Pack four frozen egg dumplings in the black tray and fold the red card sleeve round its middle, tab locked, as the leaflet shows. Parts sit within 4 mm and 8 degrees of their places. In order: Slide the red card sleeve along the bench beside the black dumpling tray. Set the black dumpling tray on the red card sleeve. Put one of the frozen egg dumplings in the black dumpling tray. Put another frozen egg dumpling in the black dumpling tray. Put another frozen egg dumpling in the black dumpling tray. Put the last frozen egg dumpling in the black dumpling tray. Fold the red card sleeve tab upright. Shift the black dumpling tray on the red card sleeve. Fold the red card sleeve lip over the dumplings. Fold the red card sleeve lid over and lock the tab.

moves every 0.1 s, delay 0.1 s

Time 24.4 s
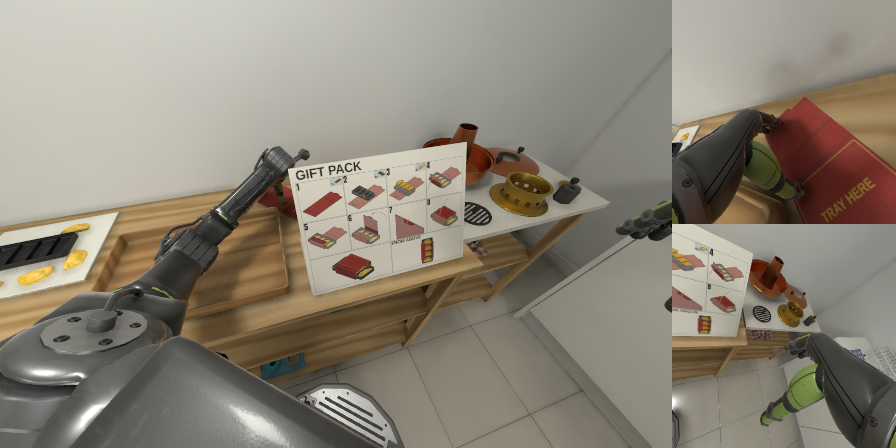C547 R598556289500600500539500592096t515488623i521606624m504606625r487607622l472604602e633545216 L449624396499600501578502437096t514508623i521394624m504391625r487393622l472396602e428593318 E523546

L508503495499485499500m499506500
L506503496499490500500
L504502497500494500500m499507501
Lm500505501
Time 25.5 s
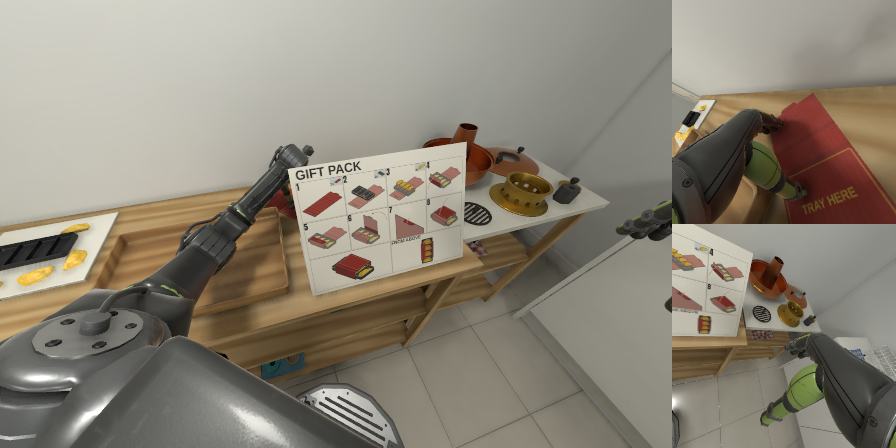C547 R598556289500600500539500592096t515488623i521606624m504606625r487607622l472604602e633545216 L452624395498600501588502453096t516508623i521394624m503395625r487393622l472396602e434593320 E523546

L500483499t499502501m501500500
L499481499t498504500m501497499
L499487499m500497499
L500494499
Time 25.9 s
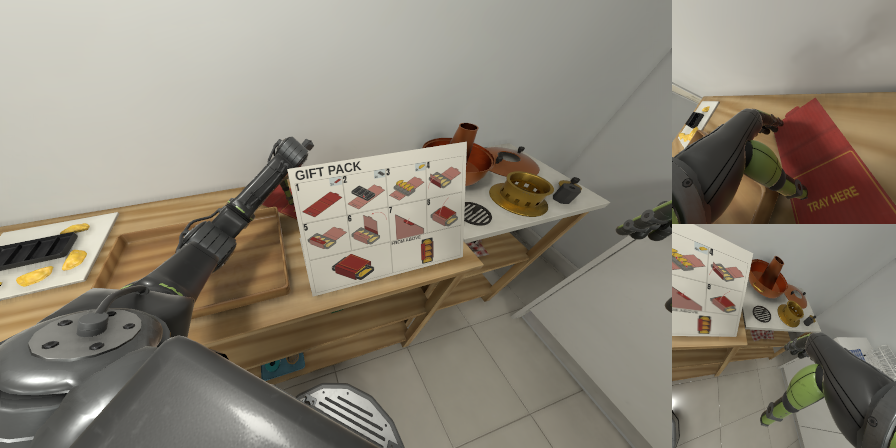C547 R598556288500600500539500592096t515488623i521606624m504606625r487607622l472604602e633545215 L452618395499600501588502453096t516512623i521394624m504395626r487393622l472396602e434591321 E523546

hold
hold
L499499499
Lt510493502i500495498m500498500
Lt542468499i502485493m500487498r499495498l499499499
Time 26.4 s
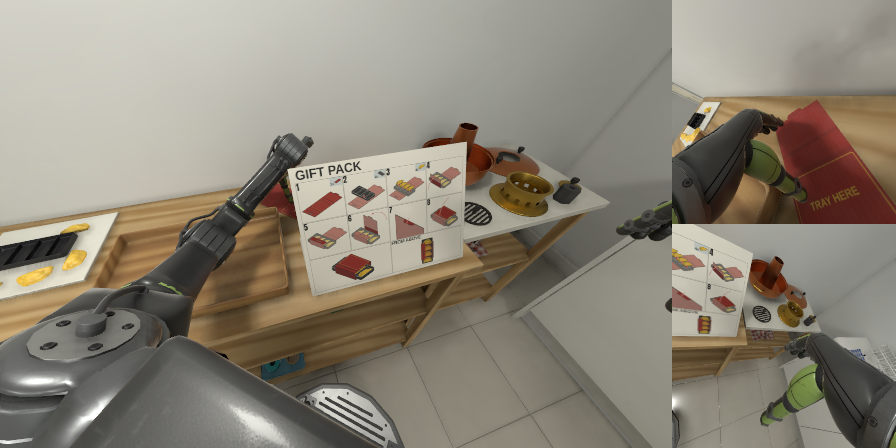C547 R598556288500600500539500592096t515488623i521606624m504606625r487607622l472604602e633545215 L452617395499600501588502453096t517511623i521393624m504394625r487393622l472396602e434591321 E523546

Lt560437484i504470481m500472492r498486495l496494496
Lt547415463i505471479m500463483r496472485l492487489
Lt503412452i504476478m500471484r496470480l490485487
Lt480440465i502486485m500484489l492487487
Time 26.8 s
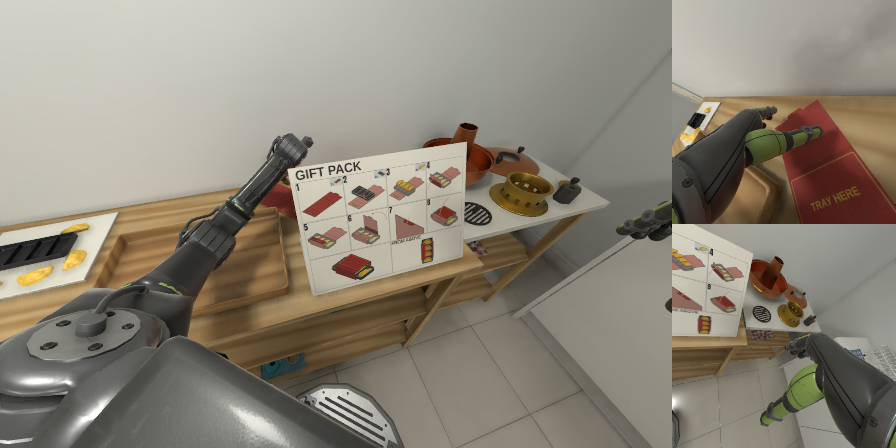C547 R598556288500600500539500592096t515488623i521606624m504606625r487607622l472604602e633545215 L452617395498600501588502453051t580426591i526363604m504356611r484367608l465387596e434591321 E523546

Lt483474485i501496496m500492492r499493494
Lt491495499i501499499m501500500l498495495
Lt495505508i502510510m500539519r501517512l499500500
Lt490512514i502520516m501592508r504571516l504534515
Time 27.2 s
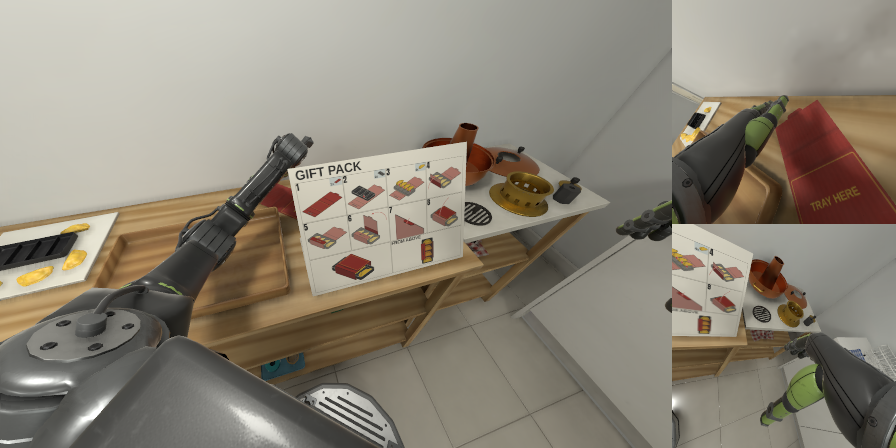C547 R598556288500600500539500592096t515488623i521606624m504606625r487607622l472604602e633545215 L452617395498600501588502453026t559400578i527360601m504358612r483363605l461380589e434591321 E523546

Lt482518516i502526518m501604463r507600481l513574502
Lt477518512i501518511m501569443r506581447l516578468
Lt483512507i500511506l508548451
Lt492503499i500507503l505513466
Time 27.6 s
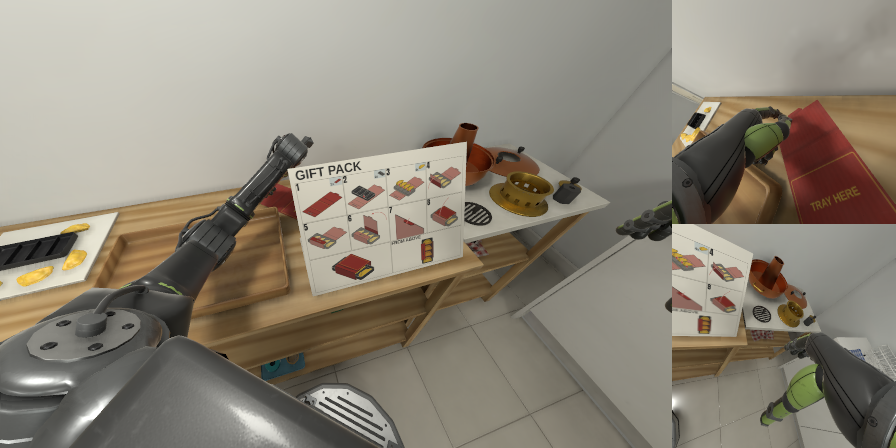C547 R598556288500600500539500592096t515488623i521606624m504606625r487607622l472604602e633545215 L452617395498600501588502453000t535419595i529385619m505461572r490463569l475464569e434591321 E523546

Lt497502500m500500493l504499489
Lt499502500m500499495r500499494l501499495
L500499500500501500500t499503501l501499496
L499499500500503500500r500499497l500499497
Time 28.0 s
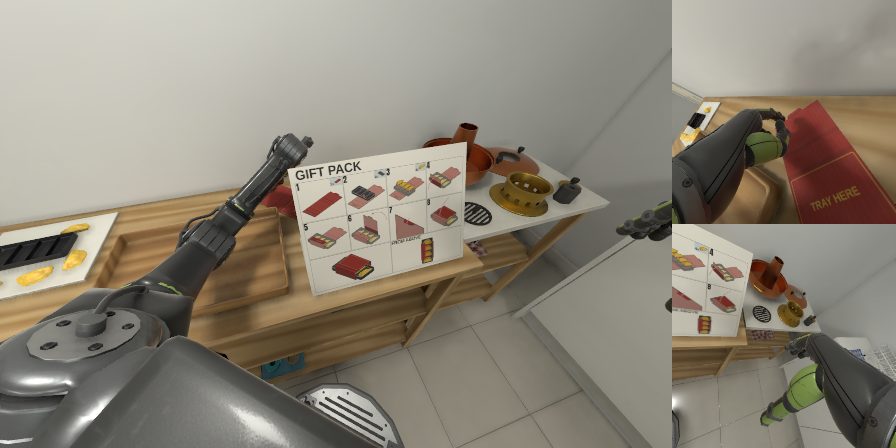C547 R598556288500600500539500592096t515488623i521606624m504606625r487607622l472604602e633545215 L452617395498600501588502453000t533422595i529390621m505460565r490463559l478463555e434591321 E523546

L497499501501510502500r500500499
L494499503502519503500
L492499506504527504500
L490499507505533505500
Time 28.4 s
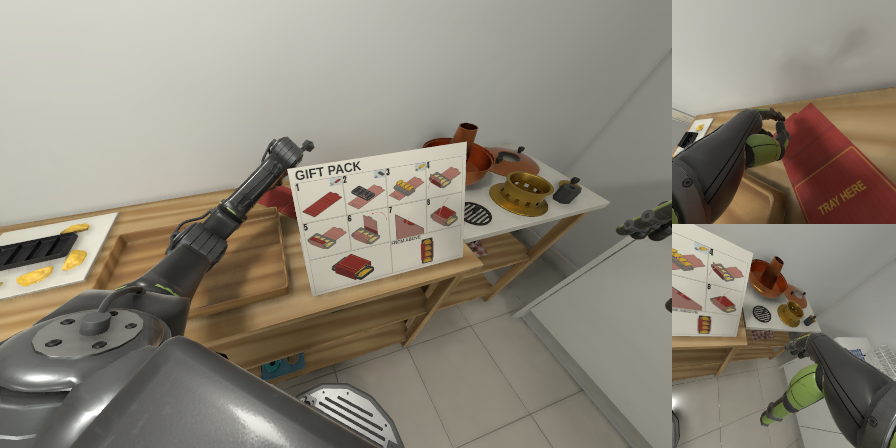C547 R598556288500600500539500592096t515488623i521606624m504606625r487607622l472604602e632545215 L450617397495600504573507432000t532422595i529390621m505460564r490462559l478463555e426592318 E523546

L489501507506537505500e456495480
L489503507507538504500e454491477
L489508507507536502500
L490513506507531501500
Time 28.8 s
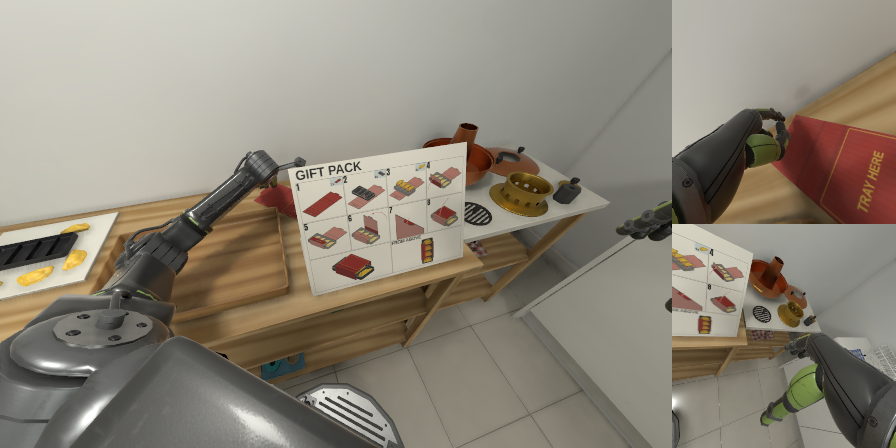C547 R598556288500600500539500592096t515488623i521606624m504606625r487607622l472604602e633545215 L446620401494598517527517405000t532422595i529390621m505460564r490462559l478463555e408589309 E523546

L493516505506523500500
L495515503504515500500
L498511501502508499500
L499506500
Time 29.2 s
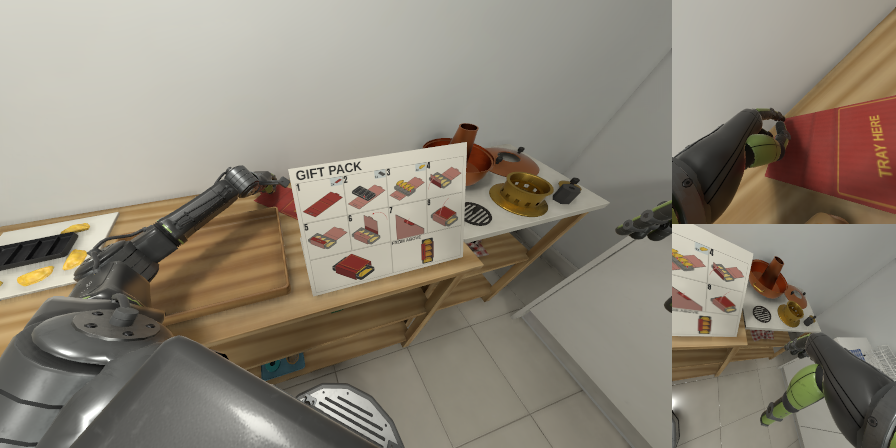C547 R598556289500600500539500592096t515488623i521606624m504606625r487607622l472604602e633545216 L444626402499597523502523403000t532422595i529390621m505460564r490462559l478463555e402588303 E523546

hold
L500500499
hold
hold
hold
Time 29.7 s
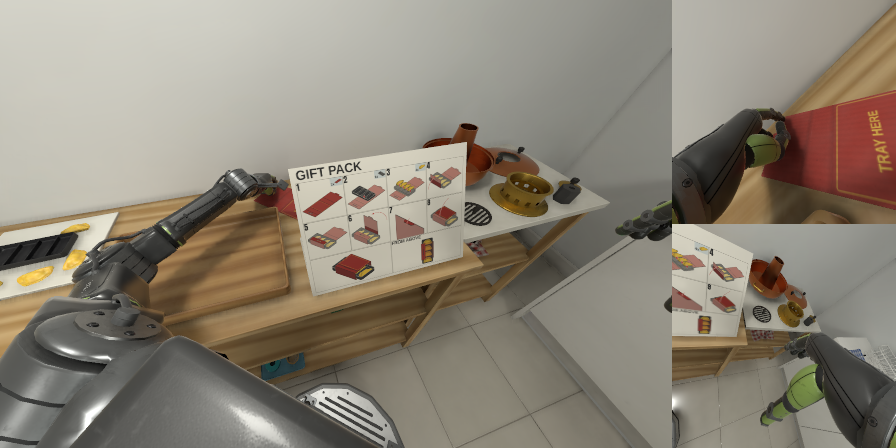C547 R598556289500600500539500592096t515488623i521606624m504606625r487607622l472604602e633545216 L444627403500597523502523403000t532422595i529390621m505460564r490462559l478463555e402588303 E523546

L500502499
L500506499
L500508499
L500507499
L500505499
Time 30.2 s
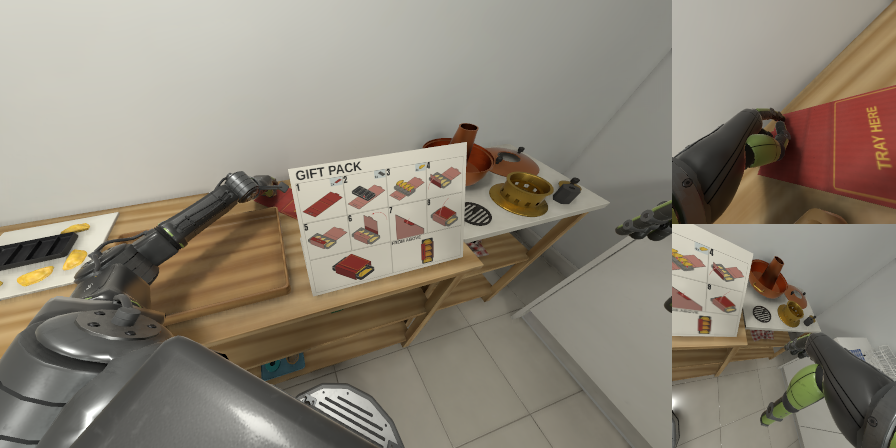C547 R598556289500600500539500592096t515488623i521606624m504606625r487607622l472604602e633545216 L444630403500597524502524403000t532422595i529389621m505460564r490462559l478463555e402589303 E523546

hold
Li500502501
L499503499
L497503498i500503502
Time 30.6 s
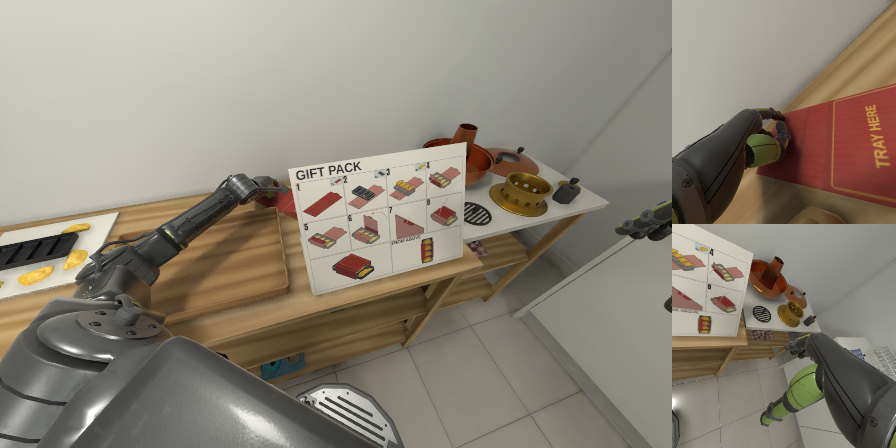C547 R598556289500600500539500592096t515488623i521606624m504606625r487607622l472604602e633545216 L444630403500597525502525403000t532422595i529388620m505460564r490462559l478463555e402589303 E523546

L495503498
L487503496i499504502
L478503493i498505502
L471503490
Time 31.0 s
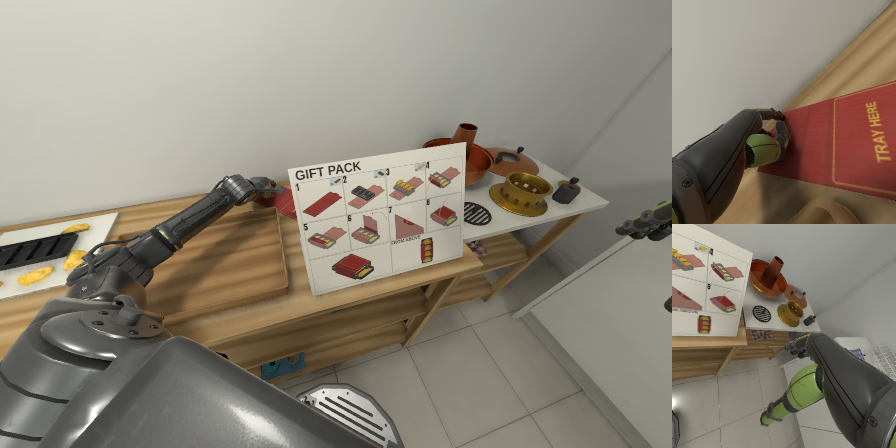C547 R598556289500600500539500592096t515488623i521606624m504606625r487607622l472604602e633545216 L439630401500597525502525403000t532422595i531387620m505460564r490462559l478463555e398587300 E523546

L468502489i497506502
L467502488498500501500i497507502
L467503487i497507502
L468503487i497507503
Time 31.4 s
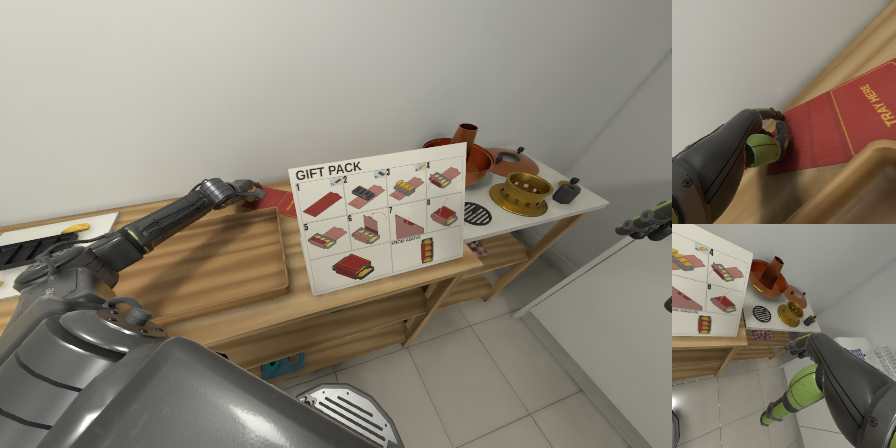C547 R598556289500600500539500592096t515488623i521606624m504606625r487607622l472604602e633545216 L426630397500597525502525403000t532422595i530388620m505460564r490462559l478463555e390579295 E523546

L468503487i497507503
L468503486i497508503
L469503485
L470503486i498509503
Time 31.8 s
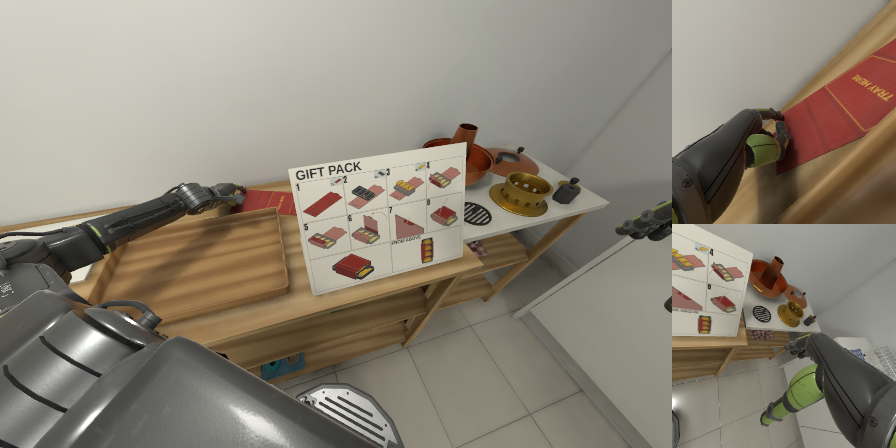C547 R598556289500600500539500592096t515488623i521606624m504606625r487607622l472604602e633545216 L413630392500597525502525403000t532422595i529388621m505460564r490462559l478463555e383566290 E523546

L473503487i498509503
L481503489i498509503
L489503492i498509503
L494503495i498509503
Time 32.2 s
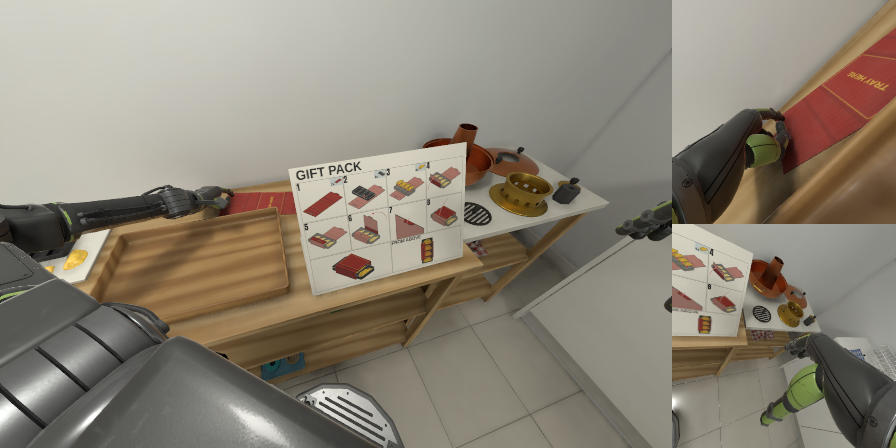C547 R598556289500600500539500592096t515488623i521606624m504606625r487607622l472604602e633545216 L405630389500597524502524403000t532422595i529389621m505460564r490462559l478463555e382551292 E523546

L496503496i498510503
L497503496499500501500
hold
Li498509503
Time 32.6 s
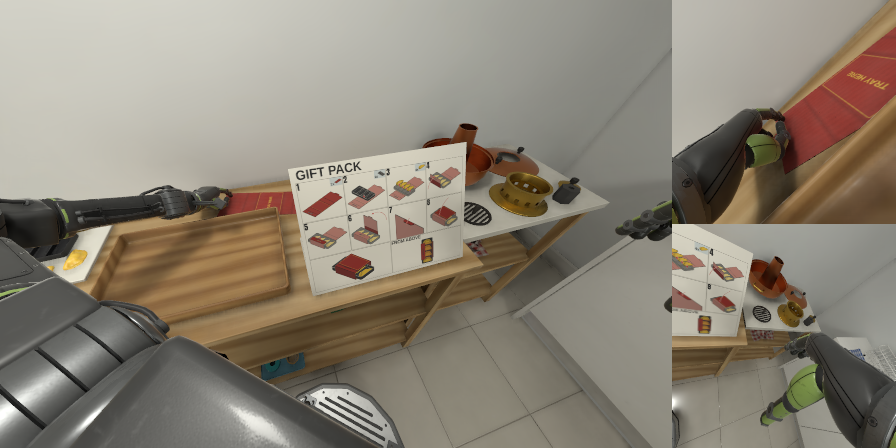C547 R598556289500600500539500592096t515488623i521606624m504606625r487607622l472604602e633545216 L404630388500597525501525403000t532422595i529390621m505460564r490462559l478463555e382550292 E523546

L498503496498499500500
L498495497497499499500
L497485498496499499500
L495480500493500497500
